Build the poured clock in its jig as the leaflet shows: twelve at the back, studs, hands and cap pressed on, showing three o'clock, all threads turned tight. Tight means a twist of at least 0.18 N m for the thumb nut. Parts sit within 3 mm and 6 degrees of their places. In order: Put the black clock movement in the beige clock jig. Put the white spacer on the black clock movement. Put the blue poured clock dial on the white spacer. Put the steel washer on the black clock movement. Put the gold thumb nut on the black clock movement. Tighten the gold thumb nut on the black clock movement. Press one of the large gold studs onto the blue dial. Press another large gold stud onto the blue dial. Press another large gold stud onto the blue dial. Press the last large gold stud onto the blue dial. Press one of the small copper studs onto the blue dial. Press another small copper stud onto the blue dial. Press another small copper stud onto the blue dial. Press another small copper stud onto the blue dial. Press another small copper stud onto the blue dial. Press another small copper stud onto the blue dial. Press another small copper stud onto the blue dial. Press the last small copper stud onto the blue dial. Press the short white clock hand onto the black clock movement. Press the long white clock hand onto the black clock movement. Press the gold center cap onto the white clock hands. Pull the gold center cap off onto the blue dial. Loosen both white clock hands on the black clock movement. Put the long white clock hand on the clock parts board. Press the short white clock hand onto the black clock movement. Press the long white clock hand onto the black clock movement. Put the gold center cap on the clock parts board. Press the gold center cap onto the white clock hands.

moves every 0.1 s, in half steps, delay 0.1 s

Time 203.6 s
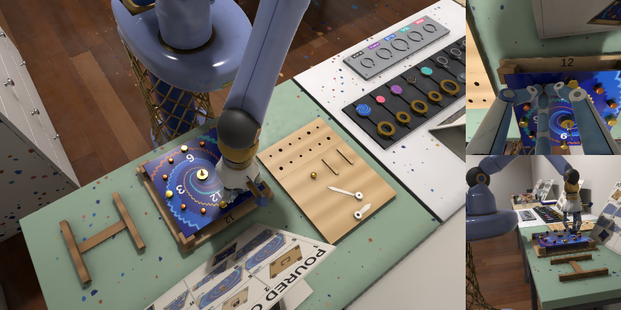C560 R502671321500600500400500498005t500490645i510506645m491505645e523557380

R500500500t500499500i500500501m500500501
R498500501t500499500i501501500m499500500
R498500501t500499500i501501500m499501500
Rt500499499i501501499m498501499
Rt500498499i501501499
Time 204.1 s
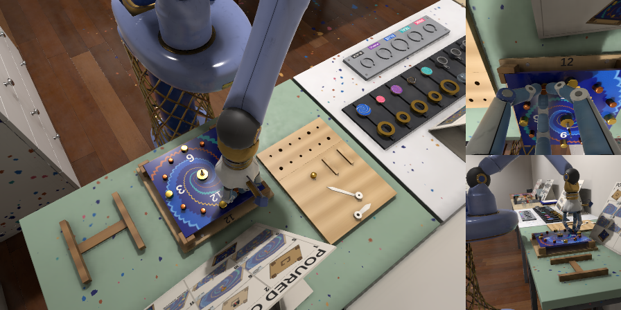C560 R502671321500600500400500498010t500488646i512507646m489506646e523557381

Ri501501500
hold
R500498500t500499501m499501501
R500488500t500498501i501501501m498501501
R500474500t500497501i502501501m498502501e502490514
R500458500t500498501m498501501e500484519
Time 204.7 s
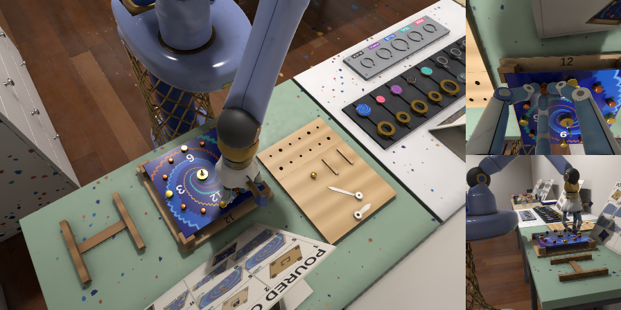C560 R502670321500600500400500498014t500485645i513508646m487507645e523556381

R502450499t500498501e497476522
R500454500
R500468500
R500484500
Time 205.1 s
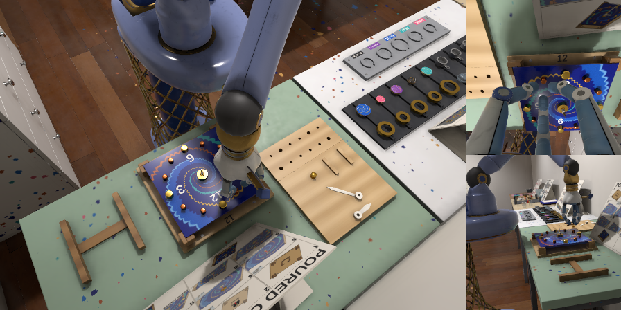C560 R502660321500600500400500498018t500483646i515509646m485508646e522552385

hold
hold
hold
Rt500497501i503502501m497502501
Rt500481505i517509505m483510505
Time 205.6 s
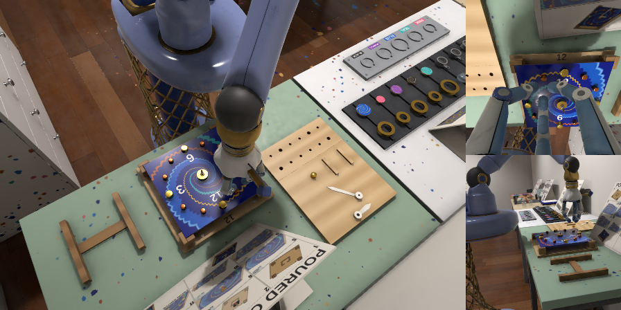C560 R502658321500600500400500498019t500482647i515509646m485508646e522551386

Rt500462506i536521506m464521506
Rt500449501i548528500m452528500
Rt500455495i542524495m459524495
Rt500471494
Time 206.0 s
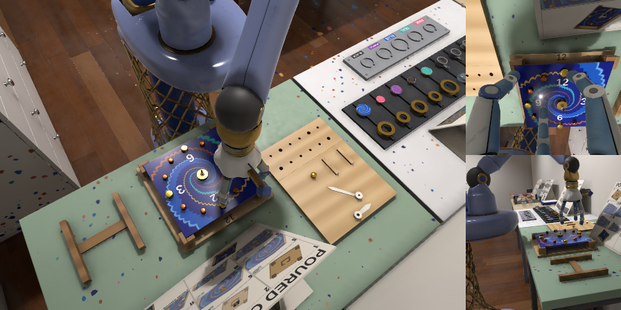C560 R502658321500600500400500498089t500447653i545526653m455526653e522551386

Rt500485496
hold
hold
Rt500501500
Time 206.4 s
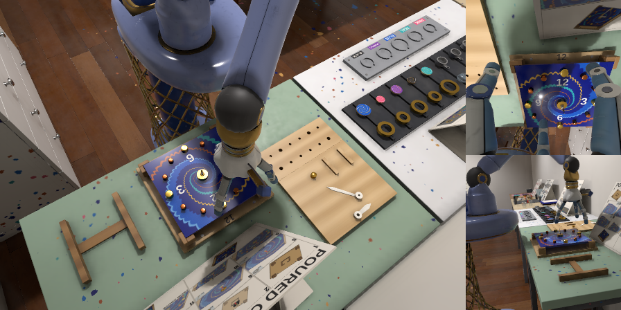C560 R502658321500600500400500498142t500417647i571541647m430540647e522551386

R504498499t500508500i495497500m505497500
R512498498500502500500t500513500i490494500m510494500
R520500496t500512500i490494500m510494500
R526500496500502500500t500509500i490495500m509495500
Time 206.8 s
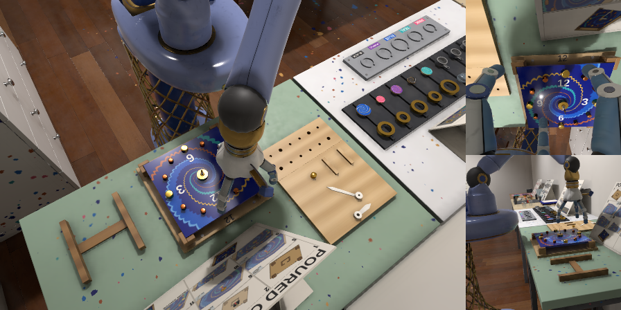C560 R504658320500600500400500499130t500427647i564537647m437536647e523551386

R532500494500504500500t500506500i490495500m510495500
R536500495500506500500t500505500i490494500m510494500
R540500494500506500500t500505500i490494500m509494500
R544500492499504498500t500507500i490494500m509494500
